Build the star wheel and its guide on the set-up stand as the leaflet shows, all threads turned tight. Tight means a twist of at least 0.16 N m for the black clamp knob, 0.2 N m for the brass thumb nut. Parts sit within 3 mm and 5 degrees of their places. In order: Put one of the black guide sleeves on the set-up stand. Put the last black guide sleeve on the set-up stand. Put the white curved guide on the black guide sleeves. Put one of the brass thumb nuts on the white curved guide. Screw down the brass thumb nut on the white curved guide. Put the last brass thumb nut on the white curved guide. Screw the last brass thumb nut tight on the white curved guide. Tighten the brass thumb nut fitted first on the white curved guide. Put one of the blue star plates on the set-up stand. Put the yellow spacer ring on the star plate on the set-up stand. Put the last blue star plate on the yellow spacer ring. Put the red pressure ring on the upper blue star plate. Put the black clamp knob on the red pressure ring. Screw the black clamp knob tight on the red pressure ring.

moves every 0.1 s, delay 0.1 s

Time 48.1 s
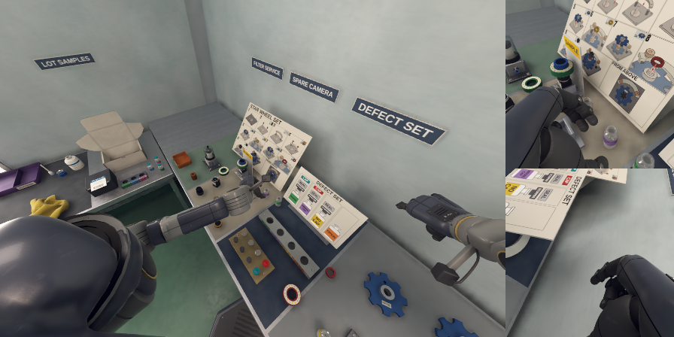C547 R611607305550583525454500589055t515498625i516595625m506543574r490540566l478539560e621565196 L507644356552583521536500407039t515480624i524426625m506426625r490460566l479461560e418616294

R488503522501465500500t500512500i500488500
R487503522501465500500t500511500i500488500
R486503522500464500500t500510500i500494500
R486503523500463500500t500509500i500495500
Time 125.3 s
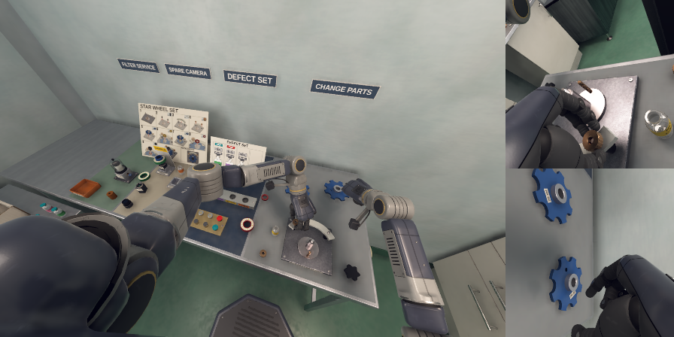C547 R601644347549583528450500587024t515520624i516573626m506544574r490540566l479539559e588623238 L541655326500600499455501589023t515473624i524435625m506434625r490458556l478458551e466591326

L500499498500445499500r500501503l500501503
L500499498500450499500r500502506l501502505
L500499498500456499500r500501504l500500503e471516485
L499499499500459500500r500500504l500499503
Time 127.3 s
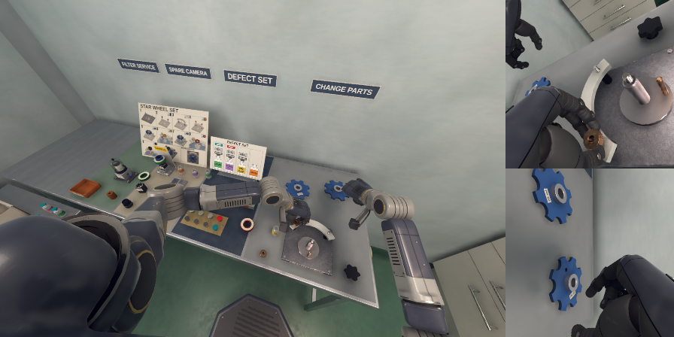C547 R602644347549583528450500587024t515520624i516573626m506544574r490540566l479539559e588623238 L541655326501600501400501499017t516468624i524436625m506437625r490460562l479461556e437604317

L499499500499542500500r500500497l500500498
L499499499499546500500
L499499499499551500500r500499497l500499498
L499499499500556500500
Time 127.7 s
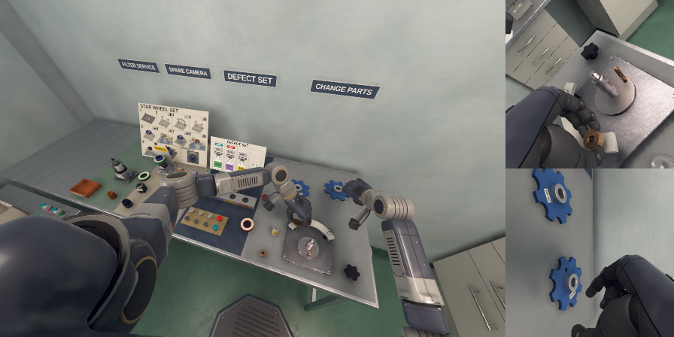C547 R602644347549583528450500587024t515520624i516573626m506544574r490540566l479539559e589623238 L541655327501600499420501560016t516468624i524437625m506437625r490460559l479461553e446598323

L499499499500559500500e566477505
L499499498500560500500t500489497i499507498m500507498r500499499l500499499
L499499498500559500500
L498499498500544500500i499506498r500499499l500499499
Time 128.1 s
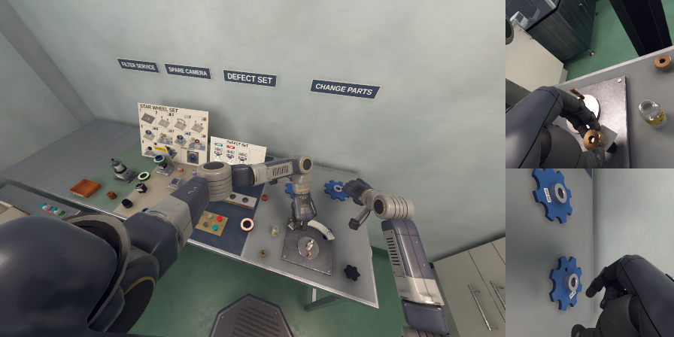C547 R601644347549583528450500587024t515520624i516573626m506544574r490540566l479539559e588623238 L542655326500600498495502600017t516469624i524437625m506438625r490459557l478459552e472589325

L498498499500520501500t498485495i499507498m500507497r499499499
L497499499t497482494i498508497r499498499
Lt496480493i498509497m500507497
Lt496481494
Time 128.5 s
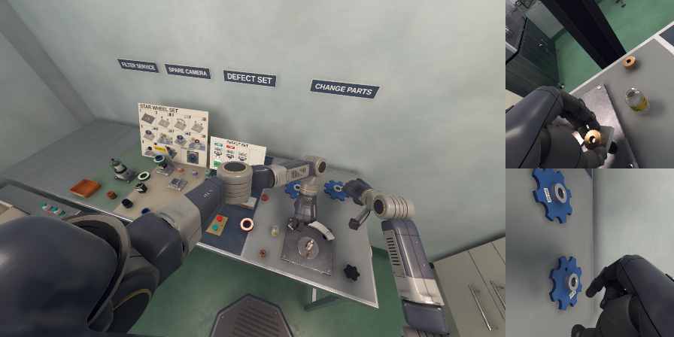C547 R601644347549583528450500587024t515520624i516573626m506544574r490540566l479539559e588623238 L541655326499600498523502597017t518470624i523437625m506439625r490457556l478458551e486585320

Lt498491498i500504499m500504499r500501500
Lt501500500i501500500m500501500r500501500
Lt500502500i501498500m500499500
Lt500503500i500497500m500497500
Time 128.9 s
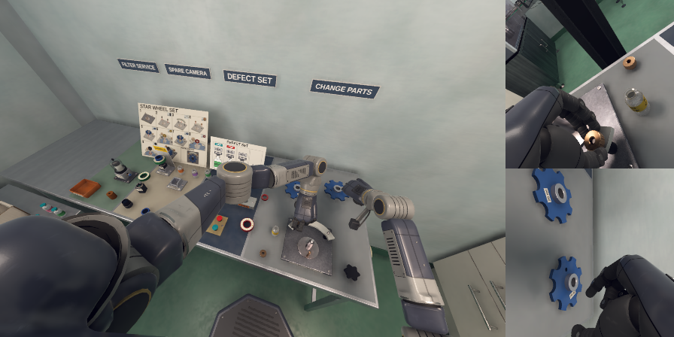C547 R601644347549583528450500587024t515520624i516573626m506544574r490540566l479539559e588623238 L542655326499600498523502597019t519471625i524437625m506438625r490458556l478458551e486585321

Lt500503500i500496500m500496500
Lt499506500i500494501m500491500r500501502l500501502
Lt498505500r500501503l500501503
Lt497503500i500496500m501495500r500501507l501503504
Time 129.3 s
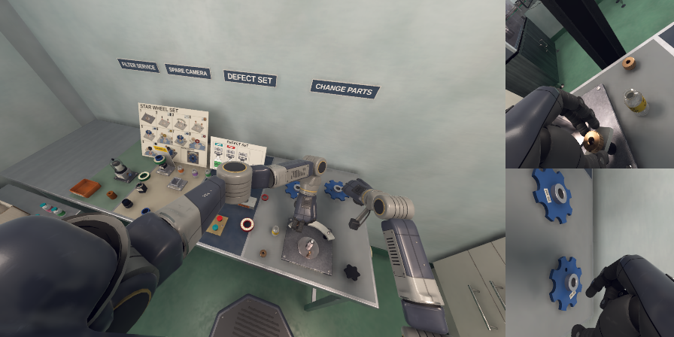C547 R601644347549583528450500587024t515520624i516573626m506544574r490540566l479539559e588623238 L541655326499600498523502597030t518476625i524431625m506431625r490459557l478459552e486585321

Lr500501506l501501505
hold
L498498499r500501503l500499503
L498496499r500500502l500500502
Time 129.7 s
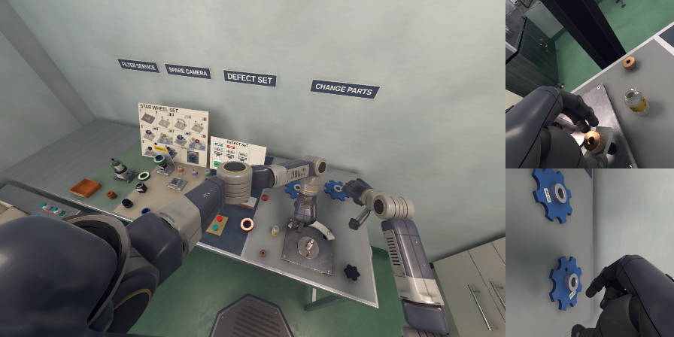C547 R601644347549583528450500587024t515520624i516573626m506544574r490540566l479539559e588623238 L541655326499600498523502597035t515478625i524428625m507428625r490460564l478461557e486585321

L499493499r500500502
L499492499e500494502
L498493499l501500501
hold
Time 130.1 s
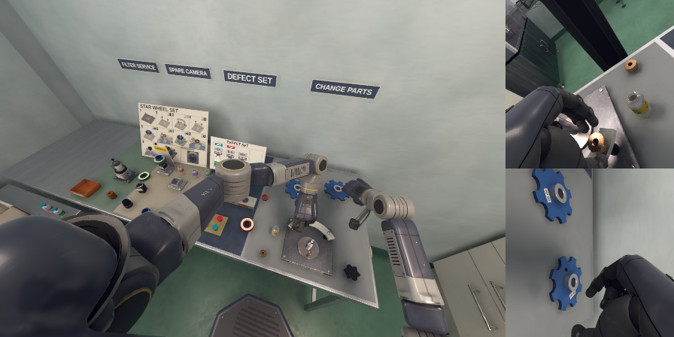C547 R601644347549583528450500587024t515520624i516573626m506544574r490540566l479539559e588623238 L541652326499600498523502597035t515478625i524428625m507428625r490460566l478461559e486584321

L499499499500501499500
hold
hold
Rt500499500i500502500m500500501 L498499499
Rt500492501i501511501m499501513
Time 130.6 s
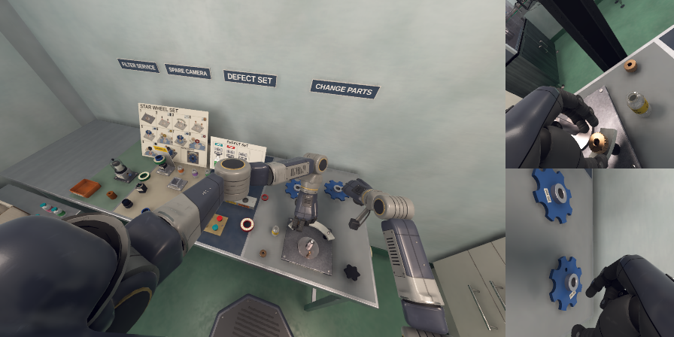C547 R601644347549583528450500587024t515520624i516573626m506544574r490540566l479539559e588623238 L542652326500600498524502597035t515478625i524428625m507428625r490460566l479461560e485584322

Rt500480501i504521501m499513534
Rt500473499i504523499m498542547
Rt500476498i506520498m501554536
Ri505512498m501548516
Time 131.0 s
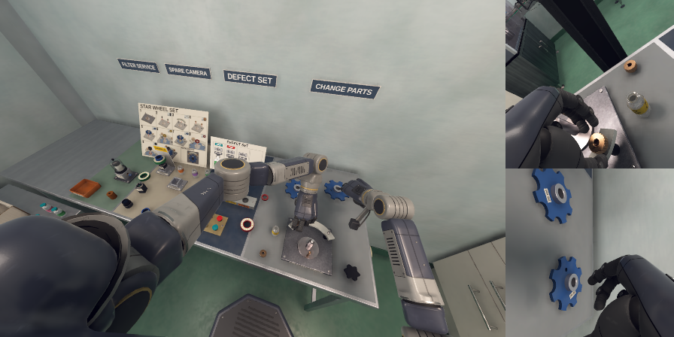C547 R601644347549583528450500587070t515498625i519596626m505568618r490540566l479539559e588623238 L541652326500600498524502597035t515478625i524428625m507428625r490460566l479461560e485584322

Rm502527502
hold
Ri500501500
hold
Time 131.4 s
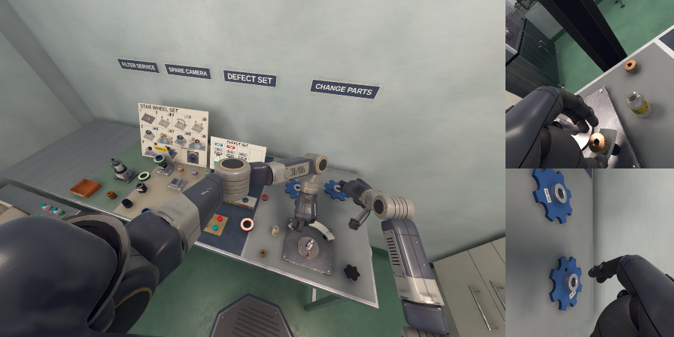C547 R601644347549583528450500587096t515488623i524604625m506606625r490540566l479539559e588623238 L541652326500600498524502597035t515478625i524428625m507428625r490460566l479461560e485584322

hold
hold
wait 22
L499497499
L498489499500499500500
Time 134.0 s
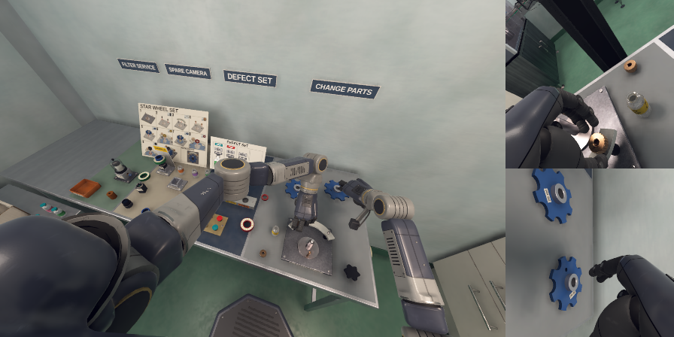C547 R601644347549583528450500587096t515488623i523606624m507606625r490540566l479539559e588623238 L541652326500600498524502597035t515478625i524428625m507428625r490460566l479461560e485584322

R499497499 L496479501500497499500
R498488499 L490475506498487495500
R494478498501499501500t500509501i500493501m500496500 L482477512496477491500e447504517
R479472494503496506500t500517501i500485501m500488500 L477481515495471488500e435510513
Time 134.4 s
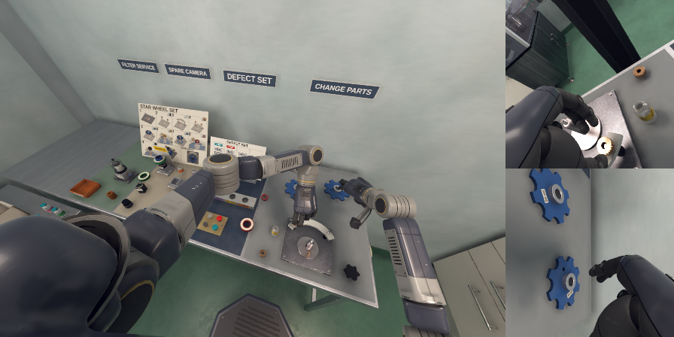C547 R601641347549583528450500587096t515488623i523606624m507606625r490540566l479539559e588623238 L539644328505600497511503599035t515478625i524428625m507428625r490460566l479461560e478583326

R463473489505493512500t500516501i500486501m500488500 L476484516495469488500
R450487485507491516500t500513500i500488500m500488500 L476486515496468488500
R444502482509489519500t500514500i500488500m500488500 L477487515498467488500
R441509480507489519500t500514500i500489500m500488500 L478488514500466490500e441519481
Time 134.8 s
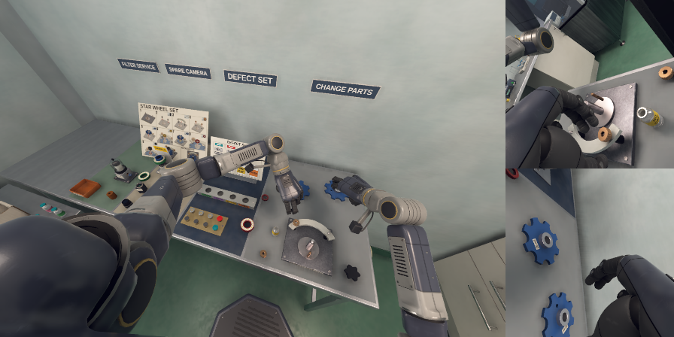C547 R584634343529587540442482580067t515507624i523588626m506591625r490540566l479539559e586625235 L531637335524597498465511593035t515478625i524428625m507428625r490460566l479461560e449589327

R441510479504490516500t500506500i500489500m500488500 L479488514502466492500
R442511477500492513500t500503500i500495500m500489500 L479488514505466495500
R443511475496494511500t500502500i500495500m500495500 L480488513507466497500
R444510472492496507500m500496500 L482488512509467499500e465503478
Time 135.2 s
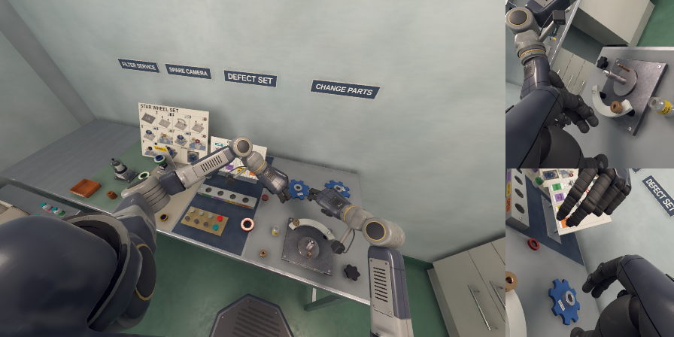C547 R557638334502589546439465571045t515517624i523576626m506576625r490540566l479539559e566633225 L522632343531594518425512565035t515478625i524428625m507428625r490460566l479461560e426597318

R444510470488497504500 L484488511511467501500
R445509468485499502500t501510499i500494499m500493499r500501498l500501498 L485488511511467503500
R446509467482500500500t501503500i500498500m500498500r500501500l500501500 L486489511511468503500
R447511467481500498500t500499500i500501500m500501500l500500501 L487492511511469503500
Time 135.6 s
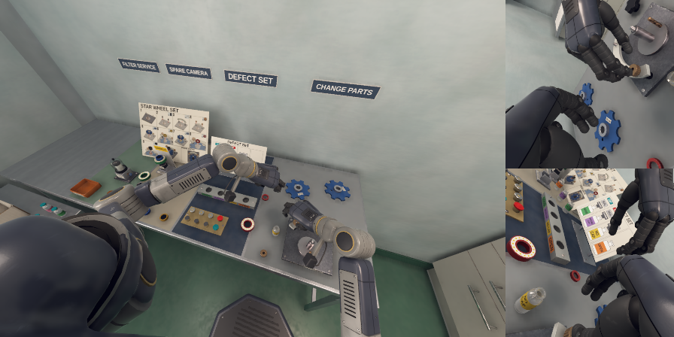C547 R533643321496596529438475574033t515523624i523571625m506571625r490540565l478539559e549633220 L514626350513589544403504522035t515478625i524428625m507428625r490460566l479461560e413597310

R451515468482500498500r500500501 L489496510510472503500
R461525474485500499500e501500499 L493505507507481502500
R473534482489500499500e480498489 L497514503504490501500
R485532490494500500500e473496485 L498512501
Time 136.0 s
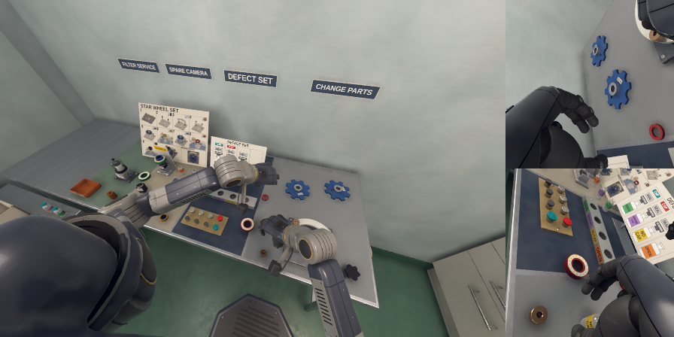C547 R513652308499600505438496578039t515520624i523574625m506574625r490541566l478539560e550633220 L509627354494583555401500488035t515478625i524428625m507428625r490460566l479461560e414602307

R493524495
R499513498
hold
R502500499
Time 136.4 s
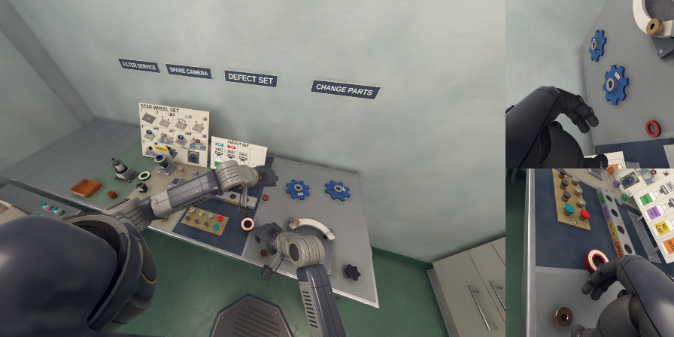C547 R511661306499600501438498578039t515520624i523574625m506574625r490541566l478539560e541632214 L509629355493583556401500487035t515478625i524428625m507428625r490460566l479461560e415604305

hold
R500500498
R498502492
R497506487
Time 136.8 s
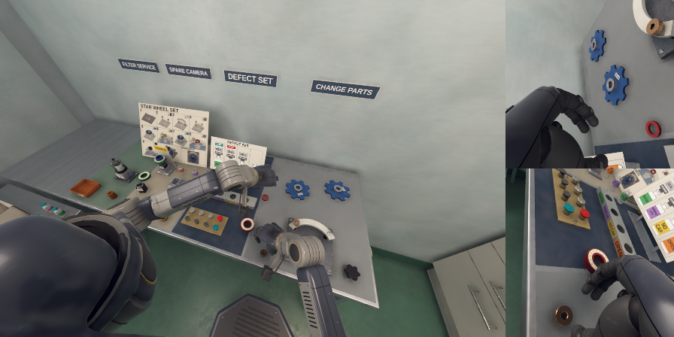C547 R511661306499600501438498578039t515520624i523574625m506574625r490541566l478539560e541632214 L509629355493583556401500487035t515478625i524428625m507428625r490460566l479461560e415604305

R498511487
R499514490
R500513495
R501510499
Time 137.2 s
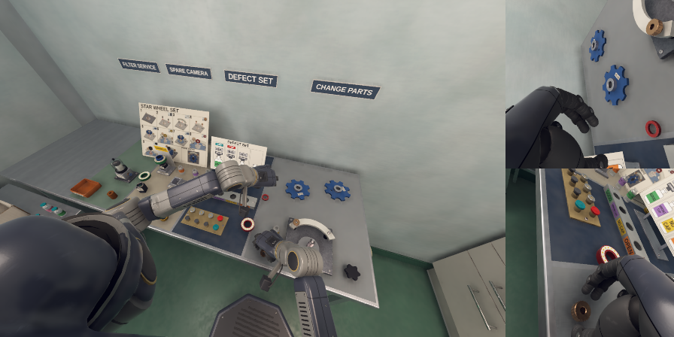C547 R510666302499600501438498578039t515520624i523574625m506574625r490541566l478539560e533629207 L509629355493582556401500487035t515478625i524428625m507428625r490460566l479461560e415604305

hold
hold
R500499498
Rt500509500i500492500m500492500
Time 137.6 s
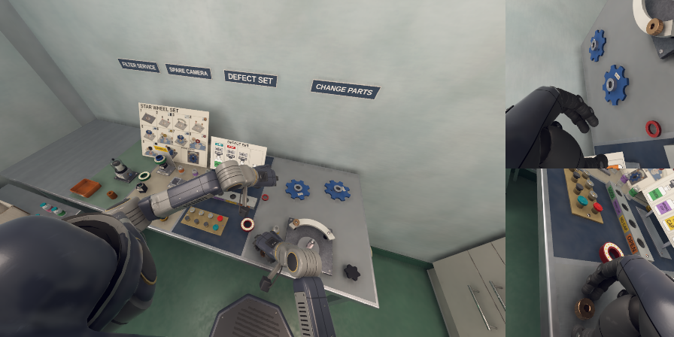C547 R510668302499600501438498578039t515520624i523574625m506574625r490541566l478539560e533628206 L509629355493583556401500487035t515478625i524428625m507428625r490460566l479461560e415604305

Rt500503500i500499500m500499500
Rt501508499i500496499m500496499r500500499l501500498
Rt500504500i500495500m500495500r500499500l501500500
Rt500503500i500496500m500495500
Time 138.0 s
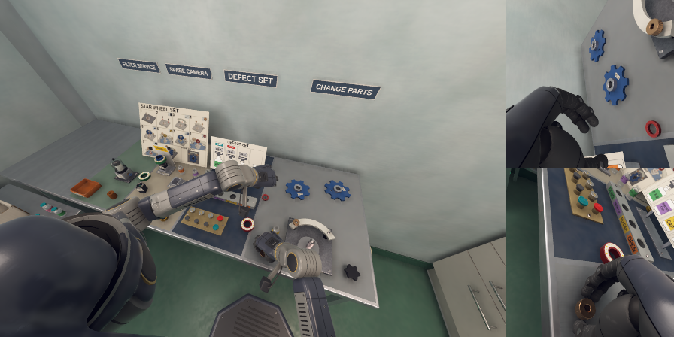C547 R510668302499600501438498578028t515526624i523569625m506570625r490540566l479539559e533628206 L509629355493583556401500487035t515478625i524428625m507428625r490460566l479461560e415604305

Rt500502500i500496500m500496500r500500501
Rt500501500i500499500m500499500
Rt500505499i500497499m500497499r500501499l500500499
Rt500501500i500498500m500498500r500500499
Rt500502500
Rt501509498i499496499m500496499r500500498l500500498
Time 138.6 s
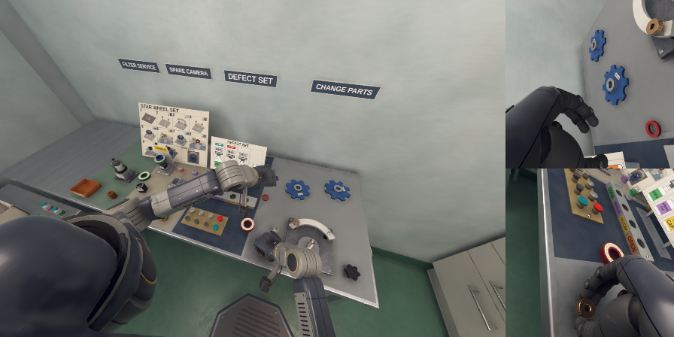C547 R510668302499600501438498578020t515529624i524564625m506564625r490540565l479539559e533628206 L509629355493583556401500487035t515478625i524428625m507428625r490460566l479461560e415604305

Rt501515495i499493498m499493497r500500497l501500497
Rt501515495r500500497
Rt501515496i499492498m500492497r500500497l501501497
Rm500492497r500500497
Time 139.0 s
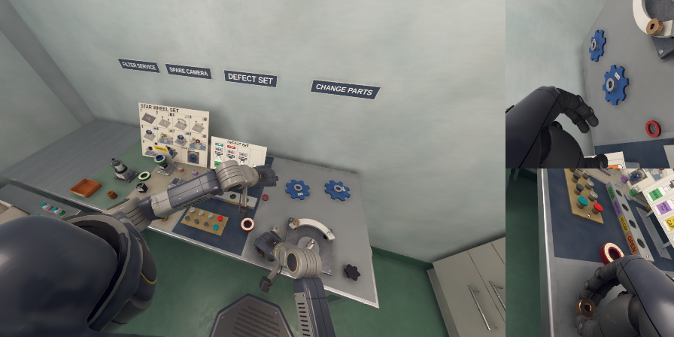C547 R510668302499600501438498578017t515532623i523564625m506563625r490540562l479539556e533628206 L509629355493583556401500487035t515478625i524428625m507428625r490460566l479461560e415604305

Rl500500498
Rr500500497l500500498
hold
Rt501513496i499493498m500494498r500501497l500501498
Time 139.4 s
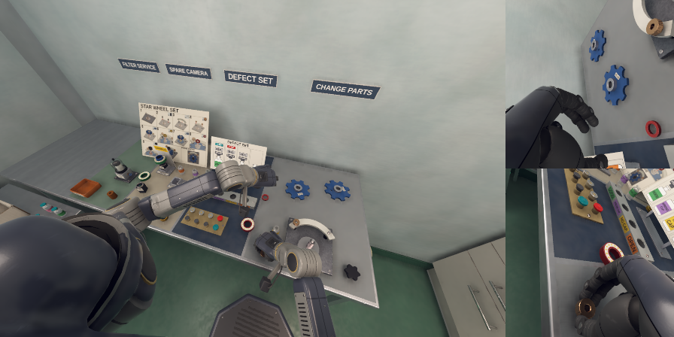C547 R510668302499600501438498578017t515531624i523563625m506563625r490540559l479540553e533628206 L509629355493583556401500487035t515478625i524428625m507428625r490460566l479461560e415604305

Rt501512496
Ri499494498
R500494499t500511497m500494498r499501499l500501499
R500484499
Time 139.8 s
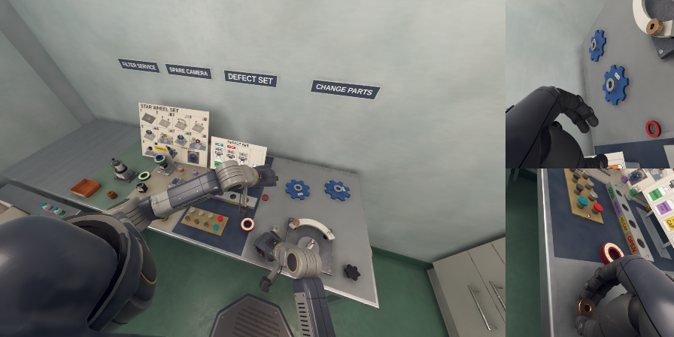C547 R510668302499600501438498578017t515531624i523563625m506563625r490541557l479541552e533628206 L509629355493583556401500487035t515478625i524428625m507428625r490460566l479461560e415604305

R501469500t501513496i499493498r500502499e507504509
R502455500e516509519
R506455500e525511525
R511467501500501500500
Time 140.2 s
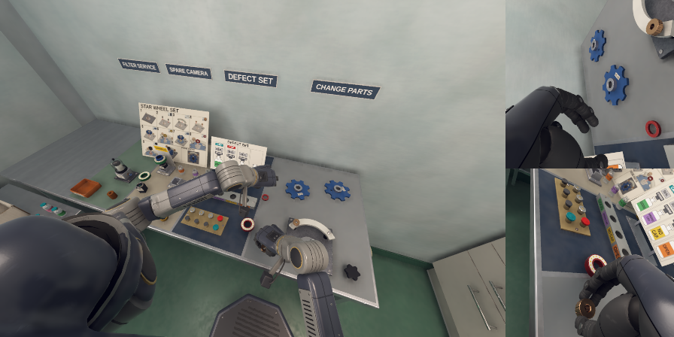C547 R510653302499600502438498578017t515531624i523563625m506563625r490543556l478542551e536630211 L509629355493583556401500487035t515478625i524428625m507428625r490460566l479461560e415604305

R514476503e542508526
R516480502500501500500e563505531
R522483503500502500500e563499529
R535485508500504501500e538497517
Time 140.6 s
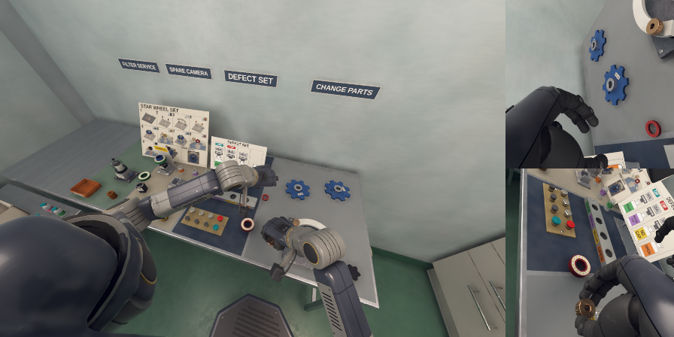C547 R517642303500600502439498579017t515531624i523563625m506563625r490543556l478542551e556634222 L509629355493583556401500487035t515478625i524428625m507428625r490460566l479461560e415604305

R550492512500506501500e520497505
R555496514500506500500e516497501
R556500514500506500500e518496502
R556501515500507500500
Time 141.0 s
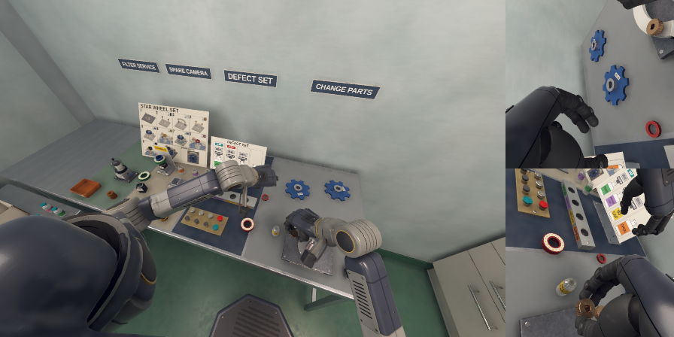C547 R537639309499600502446498584017t515531624i523563625m506563625r490543556l478542551e568632226 L509629355493582556401500487035t515478625i524428625m507428625r490460566l479461560e415604305

R557501515500507500500
R556500515500506499500
R554502514500506499500
R548511512500506500500
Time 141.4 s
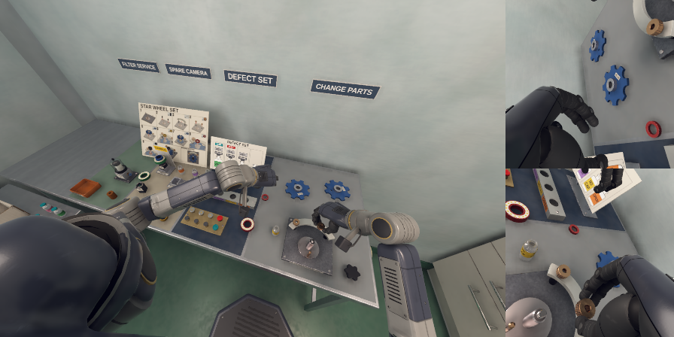C547 R562640316499600501454498589017t515531624i523563625m506563625r490543556l478542551e577630228 L509629355493583556401500487035t515478625i524428625m507428625r490460566l479461560e414604305

R538519509501505500500
R521521504
R507518501e496501495
R500510499
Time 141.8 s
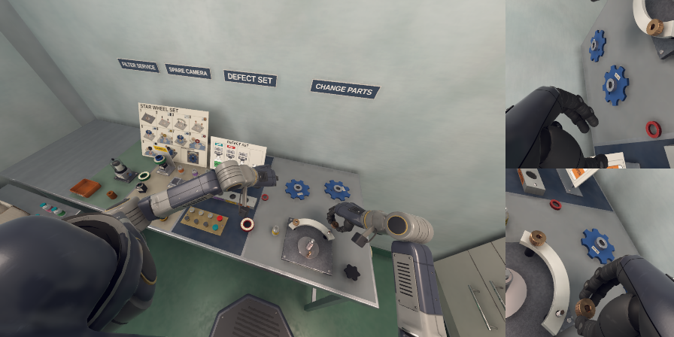C547 R575647319499600502459498591017t515531624i523563625m506563625r490543556l478542551e580629227 L509629355492582556401500487035t515478625i524428625m507428625r490460566l479461560e414604305

R499503499
hold
hold
R495500495
R491500491
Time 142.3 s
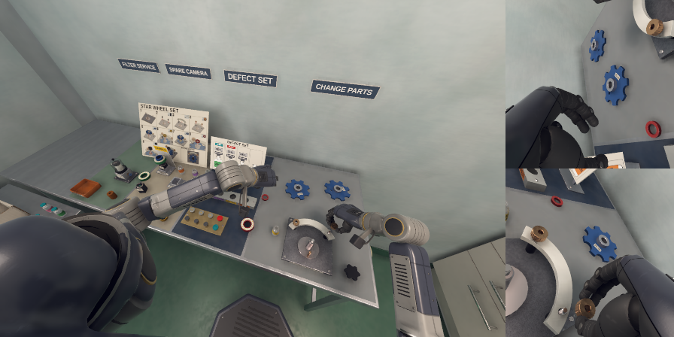C547 R576649320499600502459498591017t515531624i523563625m506563625r490543556l478542551e579629226 L509629355492583556401500487035t515478625i524428625m507428625r490460566l479461560e414604305

R491499491
R494499493
R497504496
R499508498
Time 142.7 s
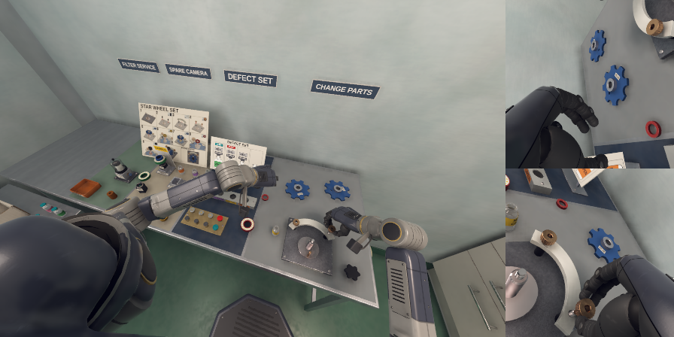C547 R573649317499600502459498591017t515531624i523563625m506563625r490543556l478542551e574631224 L509629355492582556401500487035t515478625i524428625m507428625r490460566l479461560e414604305

R500510499
R500509499500501500500
R500505499500505500500
R500501498500511500500
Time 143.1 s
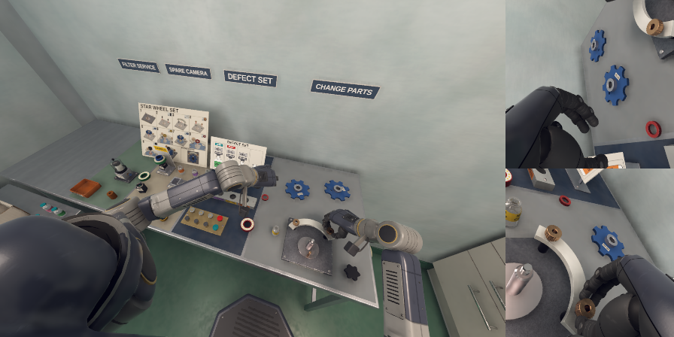C547 R572654316499600502460498592017t515531624i523563625m506563625r490543556l478542551e570632223 L509629355492583556401500487035t515478625i524428625m507428625r490460566l479461560e414604305

R500501499500519500500
R500501499500527500500t502513496m500493497
R500500499500532499500
R500501499500535499500
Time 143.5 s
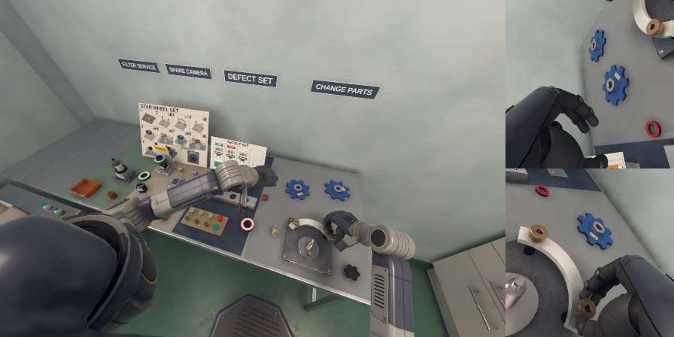C547 R572654317499600502486498599017t515531624i524563625m506563625r490543556l478542551e559633222 L509629355492582556401500487035t515478625i524428625m507428625r490460566l479461560e414604305

R500501499500533500500
R500500499500530500500
R500500499500523500500t502515496i499493498m499492497
R500501499500515500500
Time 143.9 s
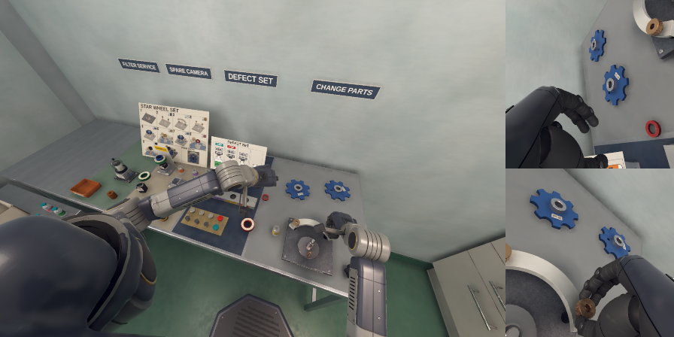C547 R572654317501600502534498594017t515531624i524563625m507563625r490543556l478542551e548633221 L509629355493583556401500487035t515478625i524428625m507428625r490460566l479461560e415604305

R500501499500507500500
Rm500493497
Rt502514496
Rt502513496i499494498m500494498
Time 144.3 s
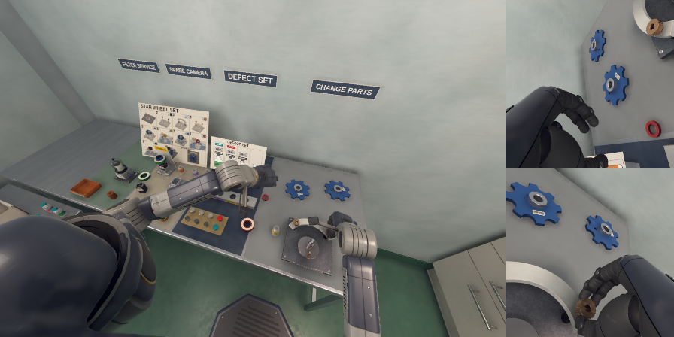C547 R572654317501600502547498588017t515531624i524563625m506563625r490543556l478542551e548634221 L509629355493582556401500487035t515478625i524428625m507428625r490460566l479461560e415604305

R500500499500502500500t503515495i499493498m500493497
R500500499499512500500t503519494i498491498m499491497
R500500499499522500500i498491497m499491496e546499509
R500500500500527500500i498490497
R501500500500534501500
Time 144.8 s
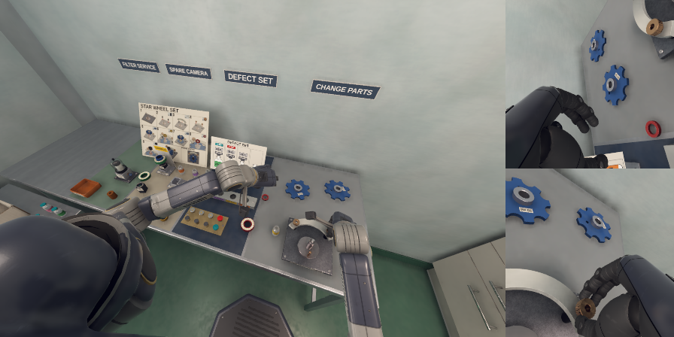C547 R572654317502600501561498579017t515531624i523563625m506563625r490543556l478542551e558634223 L509629355493582556401500487035t515478625i524428625m507428625r490460566l479461560e415604305

R501499500500537501500t502514496i499493498m500493498
R501498500500524500500t500505499i500498500m500498500
R501499500500505500500t500499500i500501500m500501500
R501500498500484500500t500499500i500503500m500503500
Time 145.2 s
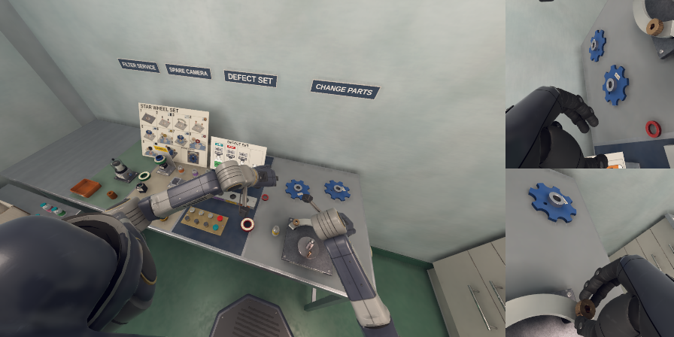C547 R572654317502600500589498546018t515530624i523563625m505563625r490543556l478542551e572631235 L509629355492583556401500487035t515478625i524428625m507428625r490460566l479461560e414604305

R500500497500468501500t501498500i500504500m500504500e477508466
R500500498500461501500t500497499i500505500m500505500
R500499499501462501500t500496500i500504500m500504500r500500503l500500503
R500498500501464500500r500499504l500499503
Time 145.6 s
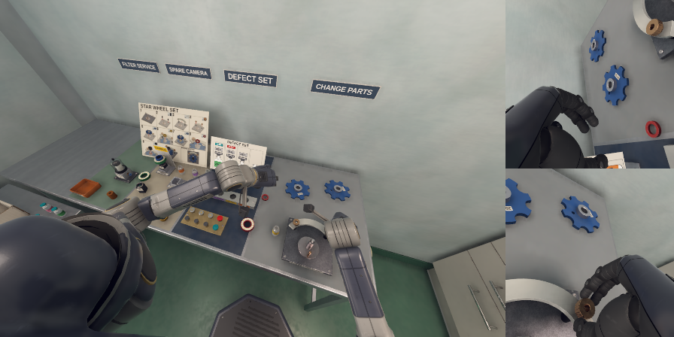C547 R572654317501600500565500576025t515527624i523567625m505567625r490543556l478542551e563633224 L509629355492582556401500487035t515478625i524428625m507428625r490460566l479461560e414604305

R500498501501464499500m501502500r500498507l501498506
R501500500501457499500r499499504l500499503
R501501498500449500500r499501503l500500503e539498503
R501500498500444500500r500500502l500500502
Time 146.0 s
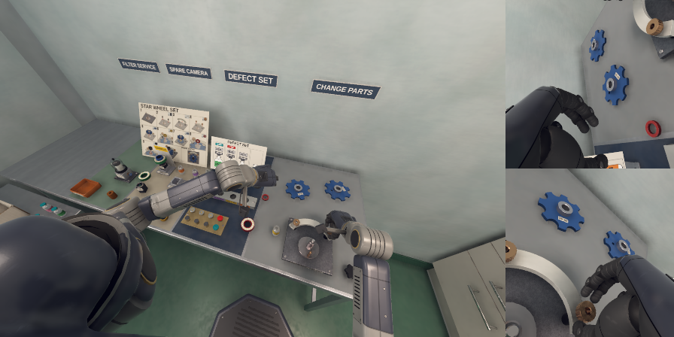C547 R572653317500600501513499599030t515524624i523569625m506570625r490541562l479540556e555634221 L509629355493583556401500487035t515478625i524428625m507428625r490460566l479461560e415604305

R501499499500441501500r500500502
R502500498500441501500
R500499498500441501500t500501500r500499502l501499501
R499499499500440500500t500505500i500496500m500496500
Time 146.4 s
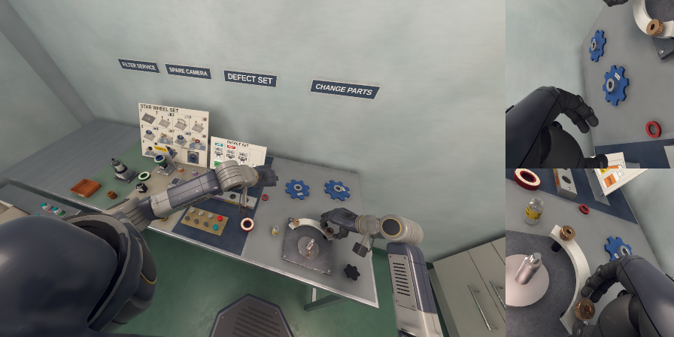C547 R572654317499600501434499575031t515524624i523569625m506570625r490541564l478540558e583627227 L509629355492582556401500487035t515478625i524428625m507428625r490460566l479461560e414604305

R499499500500440500500
R500498500500441501500t500505500i500495500m500496500
R500498499500441501500t500505500i500495500m500496500
R499499499500472500500m500496500
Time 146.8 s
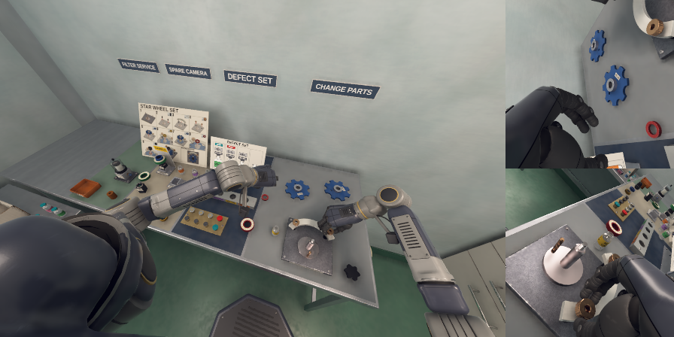C547 R572654317498600500400498495022t516528625i523565625m506566625r490540566l479539559e601612247 L509629355492582556401500487035t515478625i524428625m507428625r490460566l479461560e414604305

R499499499500520500500t499501499i500499500m499500500e499509483
R499500498501550500500t500510497i499496499m500498499r500500499l500500499
R500500497501559500500t501518494i499493497m500494497r500500497l500500497
R499499498500560500500t503521493i499491497m500492497l501500497
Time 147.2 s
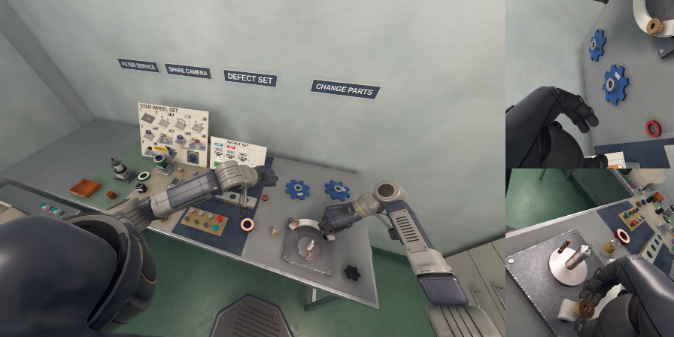C547 R572654316498600500400498505020t514529624i523564626m506564625r490540566l479539559e600614244 L509629354492583556401500487035t515478625i524428625m507428625r490460566l479461560e414604304

R498499499500560500500t505520494i499490497r500500497e456532457
R498499500500560499500t506520494i498489497m499491497r500500497l501501497
R498499500500559499500
R498499500500559500500t505520493r500500497l500500498
